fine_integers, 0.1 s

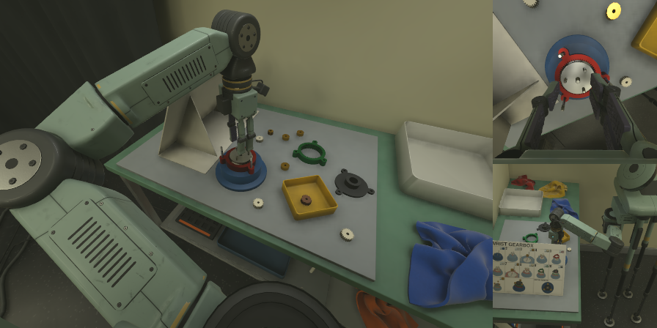R 624 173 131, 0 0 -100, -61 -79 0, 47. Base. Head 18 45. Camera 233 25 459, 67 22 -71, 31 -95 0
62446,17308,13053,-29752,10066,-1,4704,0,0,0,3145,7859

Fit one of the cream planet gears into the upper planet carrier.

63424,17124,15024,-29843,9800,-12,3005,-1,19,0,3134,7857
